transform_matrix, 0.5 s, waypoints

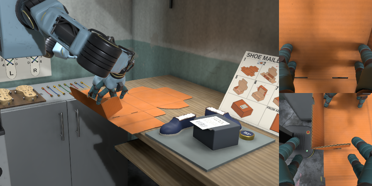R 341 -138 980, 3 57 -82, 100 2 5, 92, tips 19 -54 131, 19 54 130, -19 52 131, -19 -54 131. L 411 59 884, 0 0 -100, -100 -3 0, 112, tips 19 66 131, 19 -66 131, -19 -66 131, -19 66 131. Base. Camera -213 -1201 1376, 53 79 -31, 84 -55 1
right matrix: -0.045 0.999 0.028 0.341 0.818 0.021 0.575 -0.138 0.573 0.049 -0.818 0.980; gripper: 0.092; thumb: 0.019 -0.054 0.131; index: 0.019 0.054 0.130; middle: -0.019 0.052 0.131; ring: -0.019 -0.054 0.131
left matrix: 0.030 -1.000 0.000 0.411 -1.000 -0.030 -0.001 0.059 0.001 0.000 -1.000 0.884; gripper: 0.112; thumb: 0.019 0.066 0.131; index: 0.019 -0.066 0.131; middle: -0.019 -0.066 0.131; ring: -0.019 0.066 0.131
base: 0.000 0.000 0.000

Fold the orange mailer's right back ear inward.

right matrix: 0.620 0.779 0.096 0.420 0.553 -0.521 0.650 -0.171 0.556 -0.350 -0.754 0.980; gripper: 0.090; thumb: 0.019 -0.053 0.131; index: 0.019 0.053 0.130; middle: -0.019 0.053 0.131; ring: -0.019 -0.053 0.131
left matrix: 0.031 -1.000 -0.002 0.411 -1.000 -0.031 0.000 0.059 0.000 0.002 -1.000 0.877; gripper: 0.101; thumb: 0.019 0.065 0.132; index: 0.019 -0.061 0.133; middle: -0.019 -0.061 0.133; ring: -0.019 0.060 0.134
